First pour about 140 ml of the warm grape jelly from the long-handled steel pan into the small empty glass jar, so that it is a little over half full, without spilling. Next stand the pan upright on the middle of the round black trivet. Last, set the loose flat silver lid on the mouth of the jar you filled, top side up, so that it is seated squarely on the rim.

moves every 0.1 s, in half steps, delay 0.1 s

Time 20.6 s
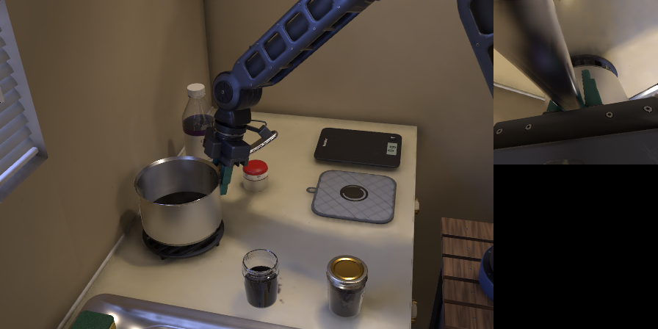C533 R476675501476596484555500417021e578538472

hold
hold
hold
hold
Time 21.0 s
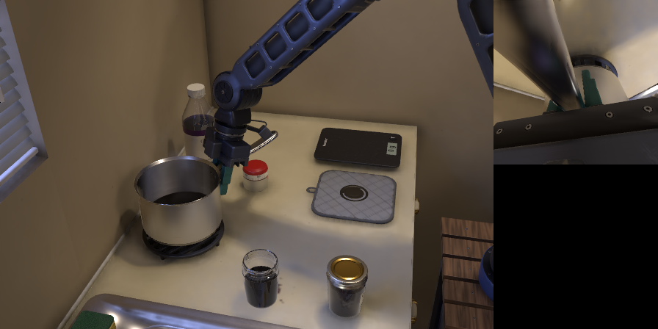C533 R476675501476596484555500417021e578538472

R500490500
R502480499
R507468496497498504500
R527450491498496501500
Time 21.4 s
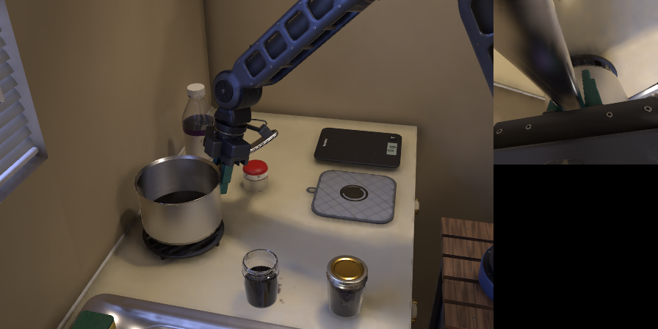C533 R476674501477596484555500417021e579538471

R552438483501490497500
R580432476506486495500
R600432468507482492500
R612434465509480491500
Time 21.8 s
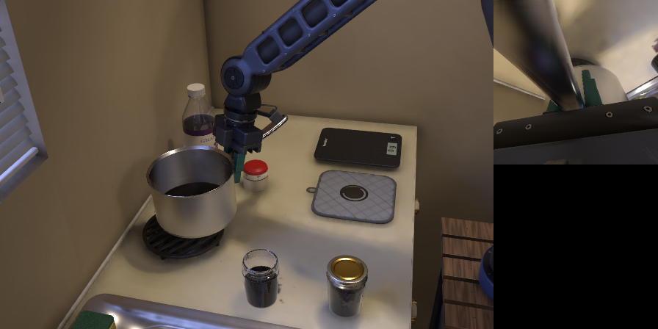C533 R488664497483598488561500421021e591532467

R616436465510480488500
R617438462511480490500
R616438460511480490500
R613436458513478489500
